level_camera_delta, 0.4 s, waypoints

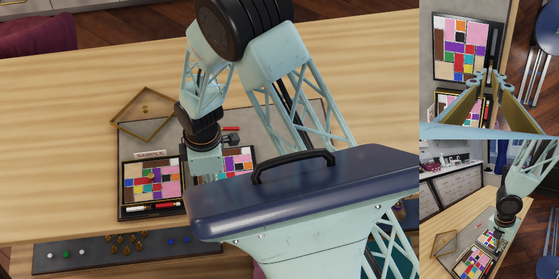R -116 1442 894, 0 100 0, 9 0 -100, 14. Base. Camera 2301, -7 80 59, 100 8 0

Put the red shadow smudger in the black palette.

R535480657501510500506 B500500500
